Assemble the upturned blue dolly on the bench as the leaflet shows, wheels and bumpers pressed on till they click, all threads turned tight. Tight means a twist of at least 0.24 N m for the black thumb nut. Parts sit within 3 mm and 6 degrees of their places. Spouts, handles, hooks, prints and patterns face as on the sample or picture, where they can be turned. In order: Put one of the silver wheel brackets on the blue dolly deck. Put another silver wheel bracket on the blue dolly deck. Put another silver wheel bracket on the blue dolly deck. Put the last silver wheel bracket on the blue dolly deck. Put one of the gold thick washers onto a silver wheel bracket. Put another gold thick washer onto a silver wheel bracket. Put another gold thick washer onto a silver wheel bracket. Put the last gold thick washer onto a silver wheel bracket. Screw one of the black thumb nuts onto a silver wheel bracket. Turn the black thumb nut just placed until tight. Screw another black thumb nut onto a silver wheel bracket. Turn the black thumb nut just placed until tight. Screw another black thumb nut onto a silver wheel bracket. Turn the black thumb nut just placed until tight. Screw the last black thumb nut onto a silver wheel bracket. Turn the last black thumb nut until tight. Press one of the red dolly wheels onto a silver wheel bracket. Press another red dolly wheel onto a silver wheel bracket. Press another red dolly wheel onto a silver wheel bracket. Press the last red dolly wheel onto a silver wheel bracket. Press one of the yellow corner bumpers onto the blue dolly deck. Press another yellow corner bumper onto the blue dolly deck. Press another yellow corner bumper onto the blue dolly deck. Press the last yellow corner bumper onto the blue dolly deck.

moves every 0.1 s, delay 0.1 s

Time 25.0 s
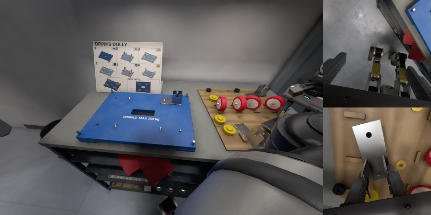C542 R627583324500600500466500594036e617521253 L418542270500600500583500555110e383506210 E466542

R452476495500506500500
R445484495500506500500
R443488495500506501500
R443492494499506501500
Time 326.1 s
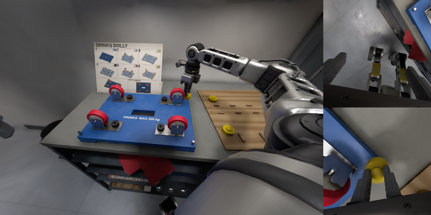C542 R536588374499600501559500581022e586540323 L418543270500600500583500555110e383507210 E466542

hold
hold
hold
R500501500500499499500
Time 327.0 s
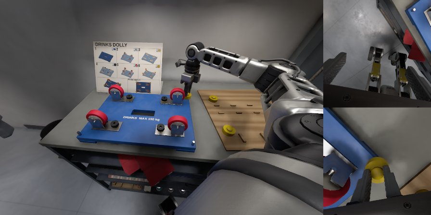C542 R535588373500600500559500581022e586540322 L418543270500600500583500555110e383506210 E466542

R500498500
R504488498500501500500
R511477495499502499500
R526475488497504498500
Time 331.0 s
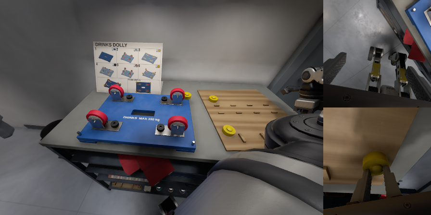C542 R653594321517591462591500541022e615521279 L418543270500600500583500555110e383507210 E466542

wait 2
R498487500500501500500
R493475499500503500500
R478469496500504500500
R463470494500506500500
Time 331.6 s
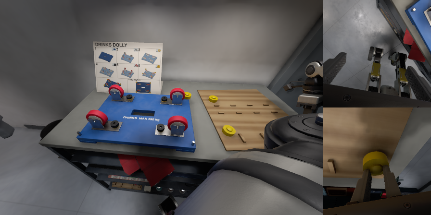C542 R648586320516591461592500538022e616517276 L418543270500600500583500555110e383506210 E466542

R453474492501507500500e501488477
R448480491501507501500
R445486491500507501500e497485487
R444489492500507501500e496484493
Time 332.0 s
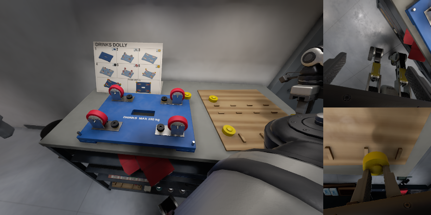C542 R630577317513591462595499530022e616514269 L418543270500600500583500555110e383506210 E466542

R443491491500507501500e497489495
R443493491500507501500e495486498
R443495491499507501500e495487503
R442496491499507501500
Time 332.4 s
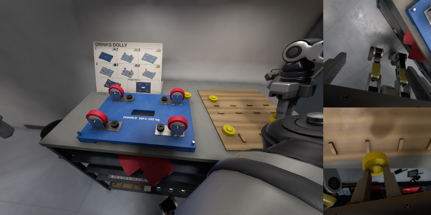C542 R604573313509591460598499520022e613506267 L418543270500600500583500555110e383506210 E466542

R442498491500507501500
R443499491500508501500
R443499491500508501500
R442500492500507501500
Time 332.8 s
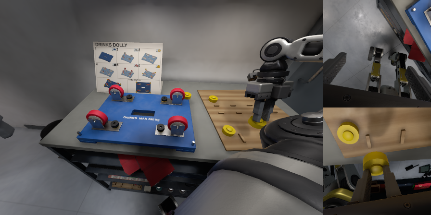C542 R580572310505591460600499510022e613506271 L418543270500600500583500555110e383507210 E466542

R442502492499507501500
R442503491499507501500
R442505491499507502500e496524538
R442506491499507502500
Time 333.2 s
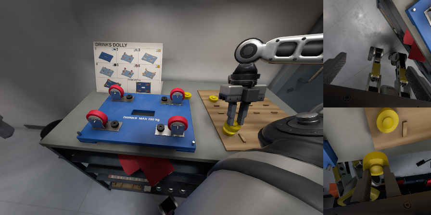C542 R559573306502591459600499501022e612510281 L418543270500600500583500555110e383507209 E466542

R445509492499507501500
R450512493500507500500
R463514494500505501500
R478514497499504501500
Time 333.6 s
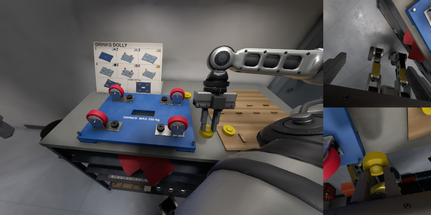C542 R536578303497591459600499492022e606528303 L418543270500600500583500555110e383507209 E466542

R490509498
hold
R500500500
hold
R500500500
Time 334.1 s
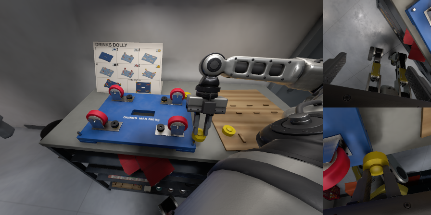C542 R533580303496591458599500489022e604531305 L418543270500600500583500555110e383507210 E466542

R498500499
R497500497
R496500496
R496500496
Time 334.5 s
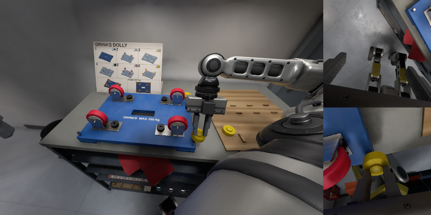C542 R532581302496591458599500489022e604532306 L418543270500600500583500555110e383507209 E466542

R496500496
R496499497
R496499497
R496500496
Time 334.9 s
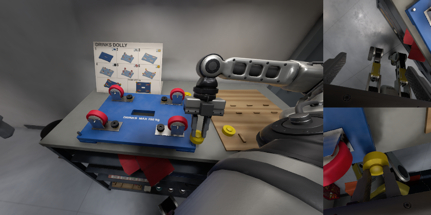C542 R530580300496591458599500489022e603534307 L418543270500600500583500555110e383507209 E466542

R496500496
R496500496
R496500497
R497500497
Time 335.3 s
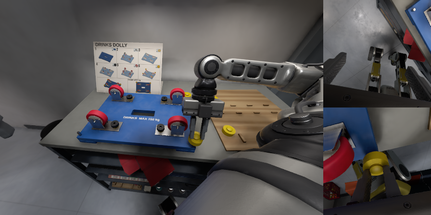C542 R529580299496591458599500490022e602536308 L418543270500600500583500555110e383507209 E466542

R498502498
R499504499
R500505500
R500505500
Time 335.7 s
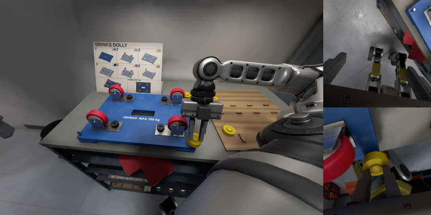C542 R528582298496591458599500489022e601537309 L418543270500600500583500555110e383507209 E466542

R500505500
R500506500
R500506500
R500505500
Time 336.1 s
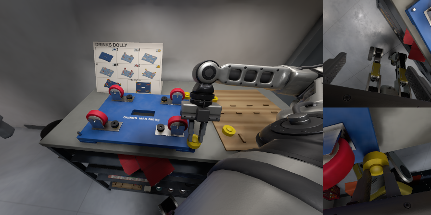C542 R528584298496591458599500489022e601537309 L418543270500600500583500555110e383507209 E466542

R500505500
R500505500
R500505500
R500505500
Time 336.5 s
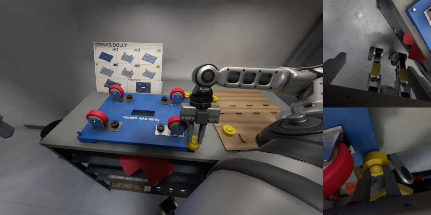C542 R528586298496591458599500489022e601537309 L418543270500600500583500555110e383507209 E466542

R500505500
R500505500
R500507500
R500509500
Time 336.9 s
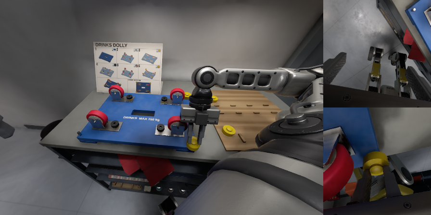C542 R528587298496591458599500490022e602537309 L418543270500600500583500555110e383507210 E466542

R500512500501500500500
R500514500
R500515500
R500517500
R500501501500500500500
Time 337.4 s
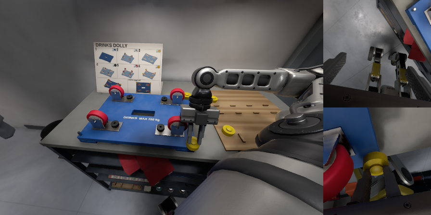C542 R528588299495591458599500490022e602537309 L418544270500600500583500555110e383507210 E466542

hold
hold
hold
hold
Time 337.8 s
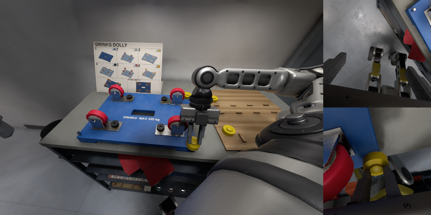C542 R528587298496590458599500490022e602537309 L418543270500600500583500555110e383507210 E466542

hold
R500499500501500500500
hold
R500498500
hold
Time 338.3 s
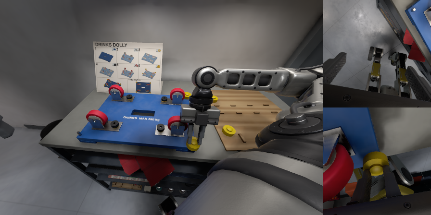C542 R528587298495591458599500489022e602537308 L418543270500600500583500555110e383507209 E466542

hold
R500500500
hold
hold
L500501500
R500500500500500500512
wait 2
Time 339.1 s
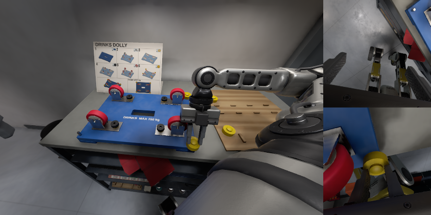C542 R528587298495591458599500489034e602537308 L418543270500600500583500555110e383507210 E466542

hold
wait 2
R503489501502500500500
R508478504504500499500
R522476511507500499500
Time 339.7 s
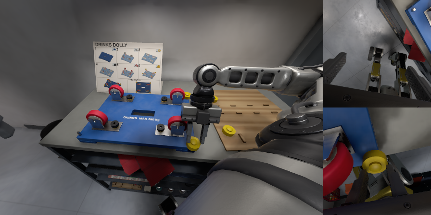C542 R529584298496592460599500489034e602536308 L418543270500600500583500555110e383507209 E466542

R536481517510500499500
R545487521512500499500
R548493522512500499500e515453442
R549499523512500498500e511467444
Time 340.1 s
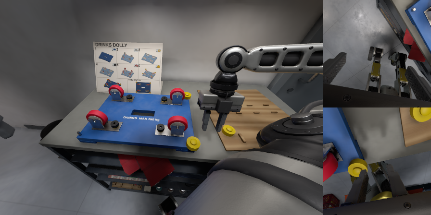C542 R544577306497597474599500489034e610517293 L418543270500600500583500555110e383507210 E466542

R549504523512500498500
R547508522512499498500
R543512521512499499500
R531516515509500499500
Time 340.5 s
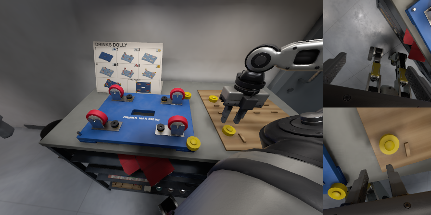C542 R565579315499600492599500490034e613505271 L418543270500600500583500555110e383507210 E466542

R519517509507500499500
R508511504
R502504501
hold
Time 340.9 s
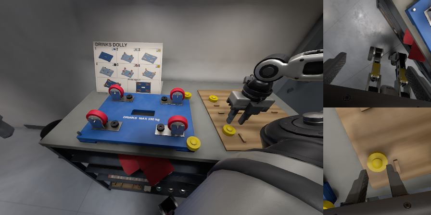C542 R572584319500600500599500490034e613504265 L418543270500600500583500555110e383507210 E466542

hold
R499511500
R499522499
R500525499
R500521500
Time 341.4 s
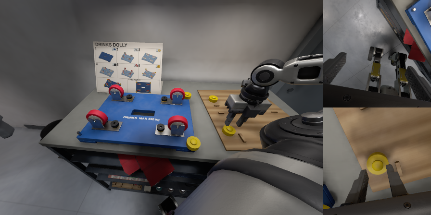C542 R572591318500600500599500490034e613505268 L418543270500600500583500555110e383506209 E466542

R500512500
R500504500
hold
R500500500500500500465
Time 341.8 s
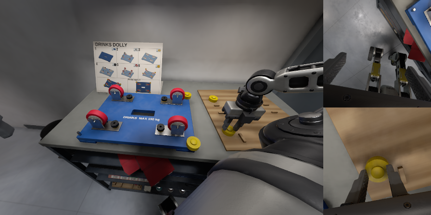C542 R572595318500600500599500490034e613506270 L418543270500600500583500555110e383507210 E466542

hold
hold
hold
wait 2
R500487500
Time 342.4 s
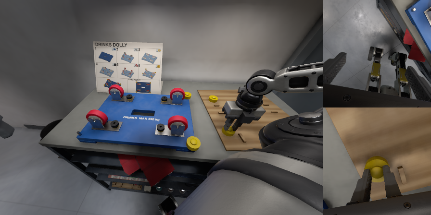C542 R572595318500600500599500490022e613506270 L418543270500600500583500555110e383507210 E466542

R498472500e501497486
R489460499e501498488
R478457499e500500499
R465461498e500503515
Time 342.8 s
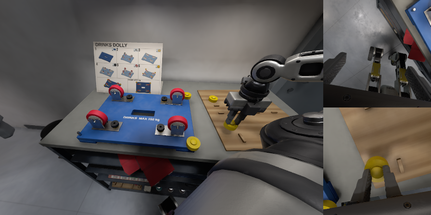C542 R569583318500600500599500490022e613505266 L418543270500600500583500555110e383507210 E466542

R455468497
R449475497
R449481497
R459487497
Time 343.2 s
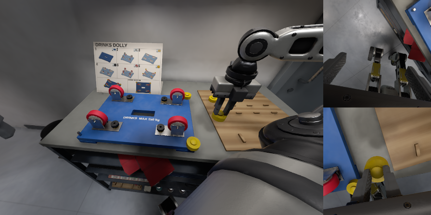C542 R547569317501600500600499490022e611511285 L418544270500600500583500555110e383507210 E466542

R471493498
R477495499500500500500
R478496499
R479496499500501501500e468574549
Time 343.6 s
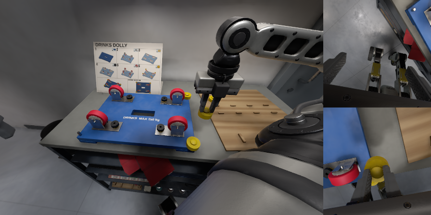C542 R537566317501600500600499490022e607521299 L418544270500600500583500555110e383507210 E466542

R480496499e464553539
R479495499e471517528
R479496499500499499500e478497521
R479497499e480495518
